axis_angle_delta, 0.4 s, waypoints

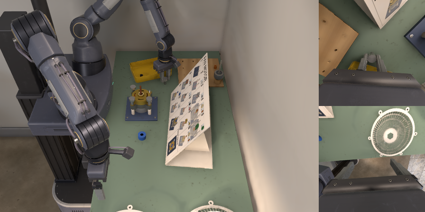R 231 -541 256, 0 0 -100, 0 -100 0, 110. L 427 161 37, 1 0 -100, -83 -56 0, 24. Base. Camera 402 -1026 1086, 0 69 -73, 100 0 0

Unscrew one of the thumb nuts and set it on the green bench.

right position: 0.0 0.0 0.0; rotation: -0.84 -0.55 -0.03 0.1
left position: 0.0 0.0 -0.1; rotation: 0.06 0.98 0.18 0.2; gripper: 3.5
base: 0.0 0.0 0.0
